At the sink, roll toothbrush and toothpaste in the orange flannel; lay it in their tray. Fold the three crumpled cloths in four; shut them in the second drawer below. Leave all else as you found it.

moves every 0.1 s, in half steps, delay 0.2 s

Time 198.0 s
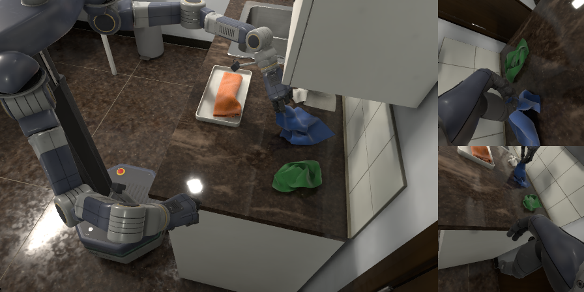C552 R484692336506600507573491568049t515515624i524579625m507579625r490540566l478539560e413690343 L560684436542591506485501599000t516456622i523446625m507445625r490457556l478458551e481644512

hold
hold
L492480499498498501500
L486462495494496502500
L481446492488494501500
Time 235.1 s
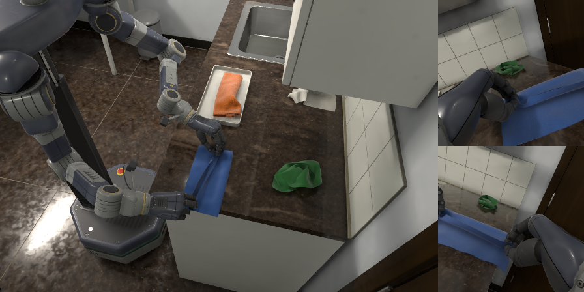C552 R487710357553580529585450482000t517546622i523556625m506553623r490543556l478541551e384712390 L506710406537580452415550518000t517456622i523446625m507445625r490457556l478458551e458689513

R487498503t500504498i499494498m499498499r500499502l500500501 L488498504t499494498i499504498m499504498r500501502l500501501
R491498502t499495501i500499500m500503501r500499504l500499503 L492498503t498503501i500499500m500499500r500501504l501501503
R493498500t498490503i500502501m500506502r500497507l500499505 L492498503t498509503i501496501m500496501r500504507l501503506
Rt498487503i500505500m501509502r500498508l500499504 Lt498512503i501494501m500494501r500502508l501502507
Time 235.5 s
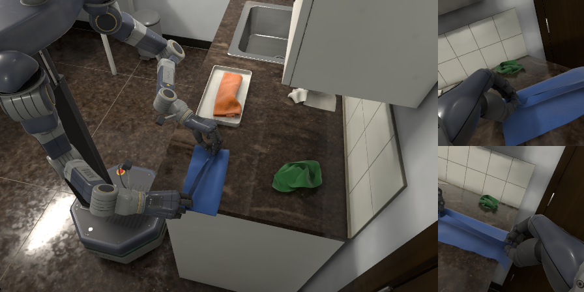C552 R484710357553580529585450482000t517546622i523556625m506553623r490543556l478541551e383712393 L503709406537580452415550518000t517456622i523446625m506445625r490457556l478458551e457690514

R496496501t499489502m500507501r500499505 L493498500t499511502i501493501m500494501
R494496502t500494500r500500502l500500502 L493496500t500505500i500496500m500497500
R494496502t500496500i500504500m500503500r500500501 L494496502t500504500i500496500m500497500r500500501l500500501
R494496502t500497500i500504500m500503500r500500501 L494496502i500498500e504496502
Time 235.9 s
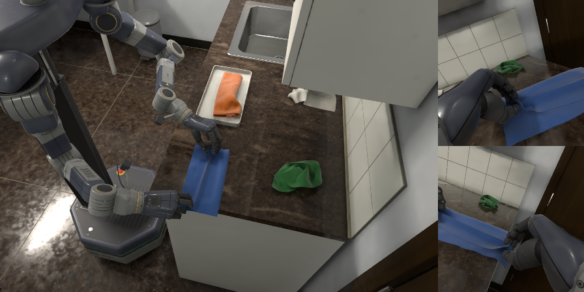C552 R483710357553580529585450482012t515533624i523560625m506561625r490540565l478540556e383711394 L502709407537580453415550518012t515467625i524440626m506439626r490460565l479461558e456691514

R494494502t500496500i500504500m500504500l501500501 L492494503t500504500i500496500m500496500e504496502
R493494500t500496500i500504500m500504500 L491492502e501498502
R488492501 L488490504t500504500i500496500m500496500e500500503
R483488501501500502500t500497500i500503500m500503500l500499501 L485490507500500503500e501498504
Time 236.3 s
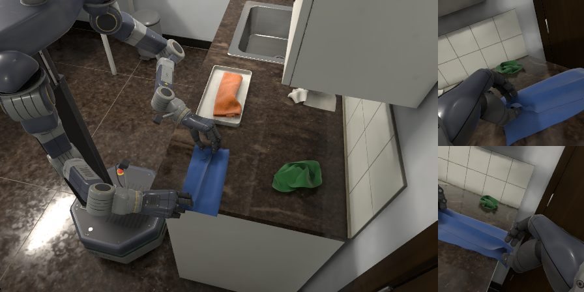C552 R482709357553580529585450482021t515529624i524565625m506565625r490540566l478540558e382711394 L501709407537580453415550518020t515471625i524436626m506436626r490460566l479461559e456690515

R482484499501500504500 L484486509501500504500t500503500i500497500m500497500
R485480497500500507500t500498500i500502500m500502500 L484480509501500504500m500497500
R488476491502500509500l500500501 L488470511500500507500t500502500
R492472486503500510500t500498500i500502500m500501500 L494462515503500510500t500502500i500498500m500498500
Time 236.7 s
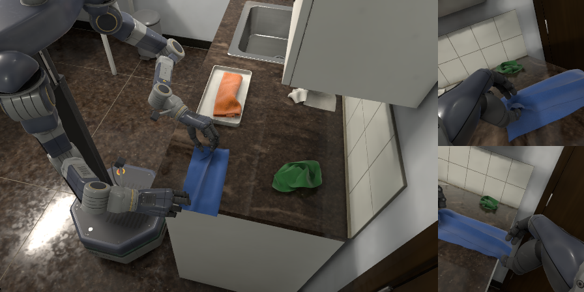C552 R480706357552581529586452482028t515525624i524568625m506569625r490540566l478539559e382712395 L498706408535581453414548518028t515474625i524432626m506432626r490460566l479461559e457690516

R494468482503500513500m500501500 L496456518503500513500
R495466481503500513500t500498500m500502500 L496454518504500515500t500502500e526470505
R495468484503500510500m500501500 L498458517504500512500e527468502
R495476486502500509500 L497466512502500509500e520476503
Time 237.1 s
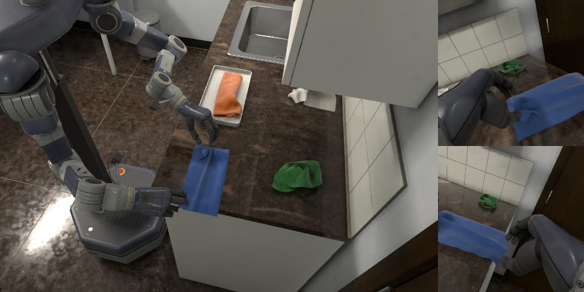C552 R478701354545584530589459481032t515523624i524570625m506570625r490540566l478539560e386712386 L497699411529584454411541518032t515477625i524429626m506429626r490460566l479461559e459687517

R497486492 L499480508
R497496500500500503500
L498498501500500500500
R498498501 L498500501
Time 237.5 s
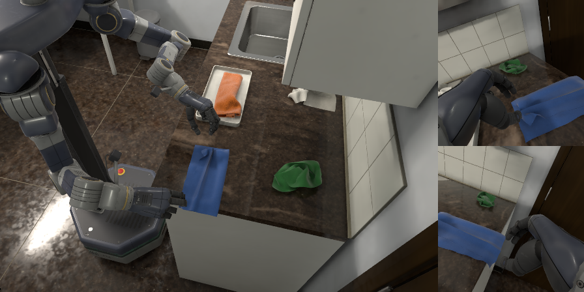C552 R477696351539586532592465480033t515522624i524571625m506571625r490540566l478539560e389711378 L496692414523586455408535519034t515478625i524429626m506429626r490460566l479461559e463682518

L500502500501498502500t500502500i500497500m500497500
L508508494510494507500
L515512486523492513500t500503500i500497500m500497500
L515512483524492515500
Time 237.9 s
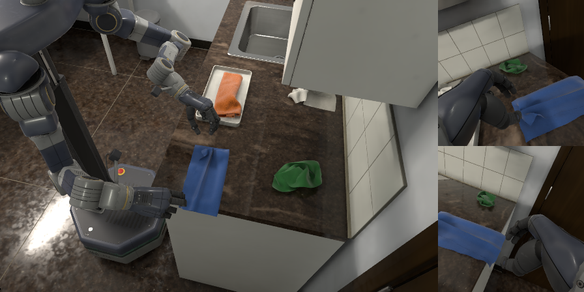C552 R477696351539587531592466480033t515522624i524571625m506571625r490540566l478539560e389711377 L497692414523587456408534519035t515478625i524428626m506429626r490460566l479461559e464682517

L513512485520492513500t501503500i500498500m500498500
L513512487518492511500
L512512489520492513500t500502500i500498500m500498500
L512514489518494511500
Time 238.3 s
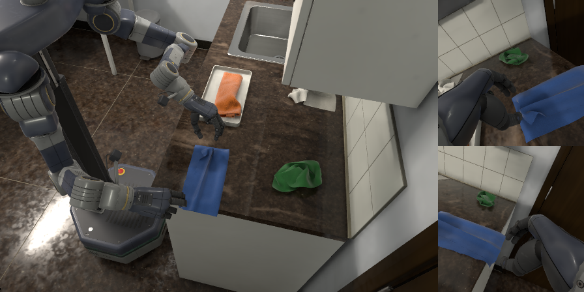C552 R477696351539587531592466480033t515522624i524571625m506571625r490540566l478539560e389711377 L500695411516594471404521517041t515481625i524425626m506425626r490460566l479461559e471676506

L512514489517494509500t500502500i500498500m500498500
L512514489518494511500
L512516489518494511500t500503500i500497500m500497500e514476459
L510520490516494511500t500503500m500497500e511480462
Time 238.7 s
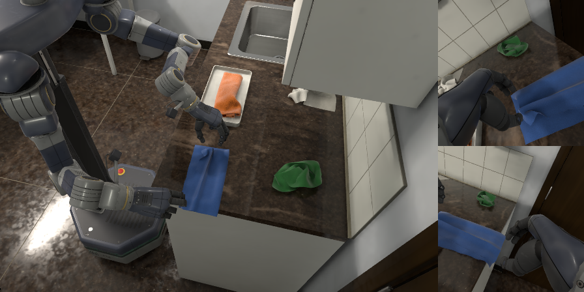C552 R477696351539587531592466480033t515522624i524571625m506571625r490540566l478539560e389711377 L503699409508599486402510514045t515483625i524423626m506423626r490460566l479461559e475672497

L508526491513494507500
L505528496508496504500
L500526500
L500522503
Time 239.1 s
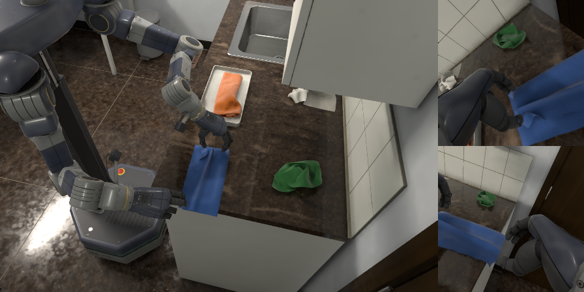C552 R477696351539587531592466480033t515522624i524571625m506571625r490540566l478539560e389711377 L505704407501600499401501511051t515486625i524421626m506420626r490460566l479461559e477668488

L500518503
L500512503
L498508501
L498504501
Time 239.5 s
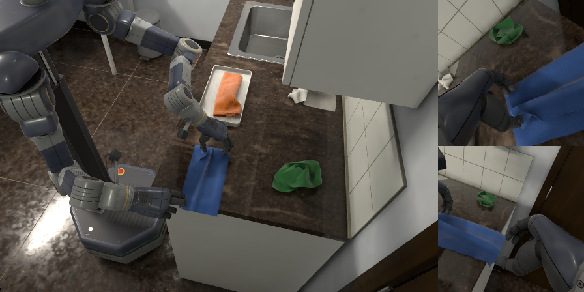C552 R477696351539587531592466480033t515522624i524571625m506571625r490540566l478539560e389711377 L505709407500600500401500510051t515486625i524420626m506420626r490460566l479461559e476671488

L497502502
hold
hold
hold
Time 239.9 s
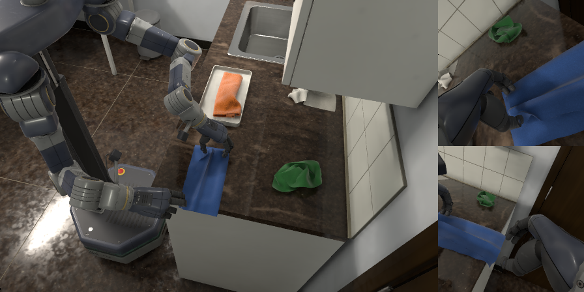C552 R477696351539587531592466480033t515522624i524571625m506571625r490540566l478539560e389711377 L505710407500600500400500510051t515486625i524420626m506420626r490460566l479461559e476671488

hold
L498500501
L498500501500500497500t500502500i500497500m500498500
L497500502500504497500
L494500505500508500500t500503500i500497500m500497500
L495500506500508500500t500503500i500497500m500497500
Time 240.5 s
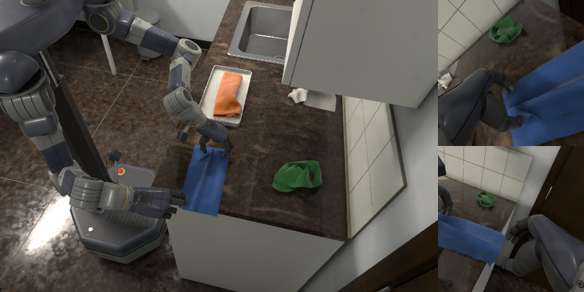C552 R477696351539587531592466480033t515522624i524571625m506571625r490540566l478539560e389711377 L505711407501600500401501510053t515487625i524419626m506419626r490460566l479461559e476671488

L494500505500508500500t500504500i500497500m500497500
L494498505500508500500t500504500i500497500m500497500
L494498505500508500500t500504500i500497500m500497500
L494500505500508500500t500504500i500496500m500496500
